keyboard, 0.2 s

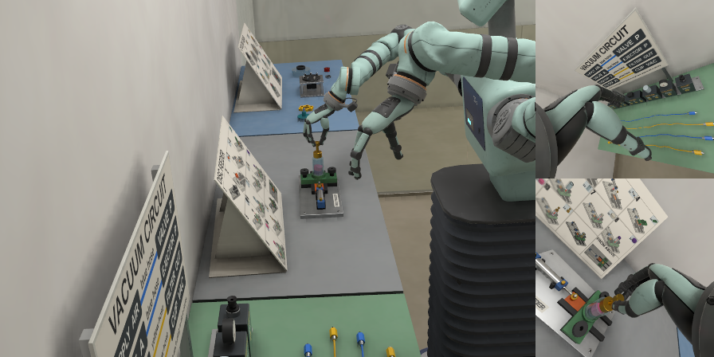R 90 771 1842, -2 100 -2, -100 -2 -3, 8, tips 12 27 105, 20 48 106, 5 48 105. L 151 481 1042, 0 100 0, 83 0 56, 81, tips 13 10 103, 18 -89 104, 3 -90 105. Base. Camera 922, -3 43 90, 100 7 0

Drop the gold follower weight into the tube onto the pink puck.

R> f5 w1 x8
